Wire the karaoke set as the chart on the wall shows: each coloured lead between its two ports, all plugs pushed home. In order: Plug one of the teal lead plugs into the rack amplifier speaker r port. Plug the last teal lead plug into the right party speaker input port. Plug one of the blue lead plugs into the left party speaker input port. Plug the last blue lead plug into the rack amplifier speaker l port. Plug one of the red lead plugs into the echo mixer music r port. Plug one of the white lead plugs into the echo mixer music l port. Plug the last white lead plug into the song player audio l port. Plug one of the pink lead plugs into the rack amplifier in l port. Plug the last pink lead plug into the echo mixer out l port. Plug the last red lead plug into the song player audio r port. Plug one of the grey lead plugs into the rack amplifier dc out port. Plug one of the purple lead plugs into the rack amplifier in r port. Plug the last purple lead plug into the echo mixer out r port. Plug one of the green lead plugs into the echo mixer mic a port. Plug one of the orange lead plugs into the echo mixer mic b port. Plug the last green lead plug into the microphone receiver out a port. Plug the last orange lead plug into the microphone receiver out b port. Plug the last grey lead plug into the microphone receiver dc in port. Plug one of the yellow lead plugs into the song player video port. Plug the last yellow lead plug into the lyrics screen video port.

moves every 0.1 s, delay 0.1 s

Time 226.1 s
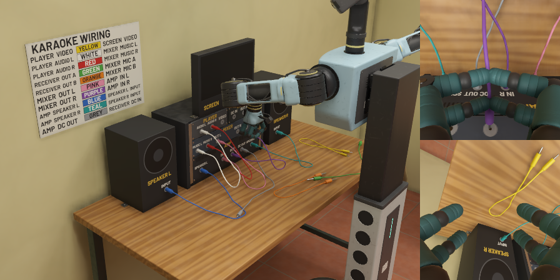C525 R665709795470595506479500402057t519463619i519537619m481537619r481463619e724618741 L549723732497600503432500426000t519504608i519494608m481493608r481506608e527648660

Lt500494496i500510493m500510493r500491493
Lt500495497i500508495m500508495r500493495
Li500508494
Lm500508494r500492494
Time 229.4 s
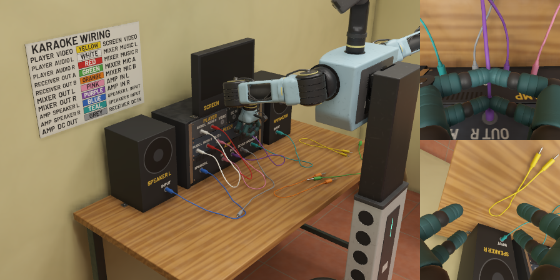C525 R665709795470595506479500402057t519463619i519537619m481537619r481463619e724618741 L544723736496600504432500427000t519504608i519494608m481493609r481507608e528648662

hold
R502503497t500508493i500491493m500492493r500509493 Lt500489490i500516485
R505509495500501500500t500507495i500495498m500495498r500505498 L498500499t500497498i500508495m500509494r500491494
R509518491500504499500t500508497i500487496m500487496r500513496 Lt500516508i500488507m500489506r500511506
R513526487500510498500t500504497i500496496m500495496r500505496 L499499499t500528510i500471510m500473510r500528510
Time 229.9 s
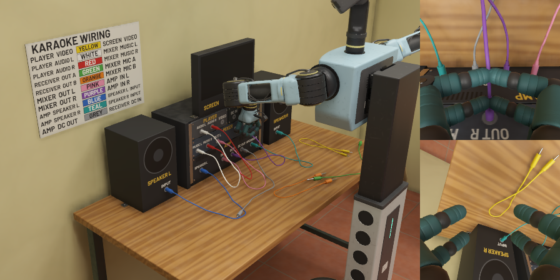C525 R665710795470595506478500402046t519469615i519531615m481532616r481468615e724618741 L544723736496600504432500427000t519505608i519494608m481493609r481507608e528648662

R515533482498526495500t500503497 L502493496t500527509i500468510m500468510r500532510
R516537478497543493500i500500496m500500496r500500496e495497509 L507486489t500521504i500469506
R515538475495555492500t500501497i500499497m500500497r500500497e494503513 L509474473500501500500t500509501i500487502m500489502r500511502
R514537475494561492500t500500499i500499499m500499499r500501499e495513515 L508467456501503501500i500497500e476479465
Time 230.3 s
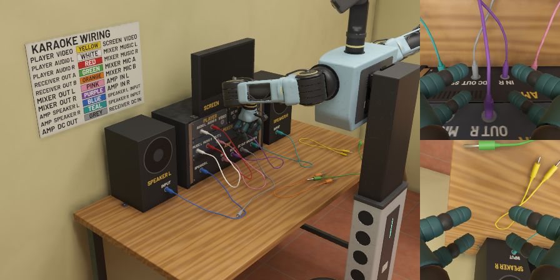C525 R670721790477597511455499411037t519474612i519527612m481527612r481474612e723617742 L544721735496600504432500427051t519533619i519465619m481466619r481534619e528647661

R512537476492563493500t500507496i500489495m500489495r500511495e493521518 L497472438502506502500i500502499e471479445
R511537478491564494500t500501500i500499500m500499500r500501500e492524520 L484481426503509502500e472482430
R509538481490564496500t500505497i500493496m500493496r500507496e489525522 L474491419503510503500
R507539484489563497500t500497501i500505501m500504501r500495501 L469495417503511503500
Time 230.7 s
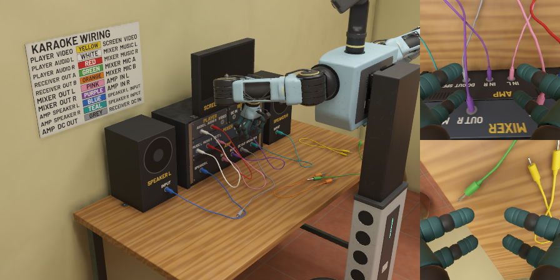C525 R675734782493599512408499460027t519478609i519521609m481521609r481479609e721622748 L544712718494600507428500431057t519536619i519463619m481463619r481537619e519641645

R505540487490556499500i500504501 L468498416503511503500
R504538491492545500500m500505501 L468498417502511503500
R503531494495529500500 L468498417503510503500
R502522496 L468498416503510503500
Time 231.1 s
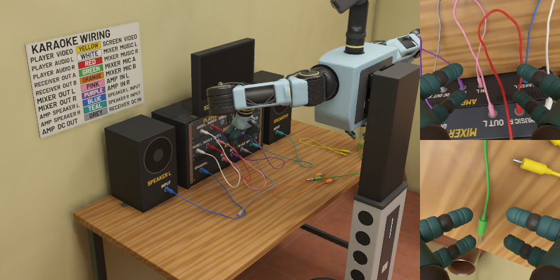C525 R677749778500600501404500529033t519475610i519525610m481524610r481475609e714631757 L532711688491599513419500442057t519536619i519463619m481463619r481537619e518637605

R501512498 L468499416503511503500
L467499416503511503500
L467499417504511502500
R500500499 L467498417504511502500e571489437
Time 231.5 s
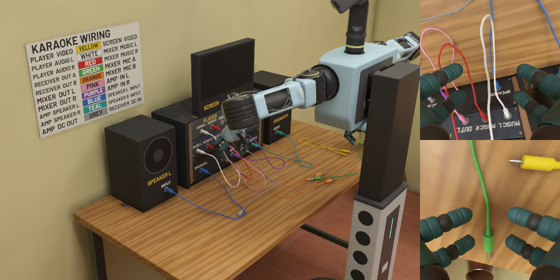C525 R677753777500600500407500537034t519475610i519525610m481525610r481475610e713633759 L522710665490598519413501451057t519536619i519463619m481463619r481537619e530634582

L467498418504510503500e570490450
L468498419504510503500e565494463
L468498421504509503500e554496476
L470499426503508502500e543498483
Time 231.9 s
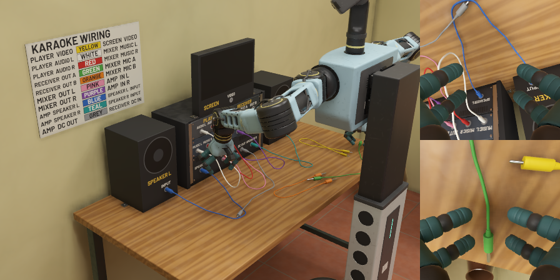C525 R677753777500600500407500536034t519475610i519525610m481525610r481475610e712633759 L511709638491596525408501462057t519536619i519463619m481463619r481537619e553631563

L477499441502506501500
L484499458
L491499476
hold
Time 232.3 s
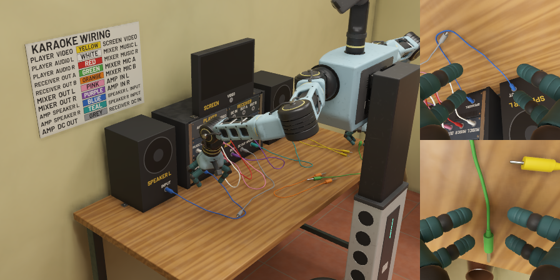C525 R677753777500600500407500536034t519475610i519525610m481525610r481475610e712633759 L502709618491595529405501469057t519536619i519463619m481463619r481537619e564631558

hold
hold
L500500500
hold
R501502500498501501500t500504499i500496499m500495499r500504499
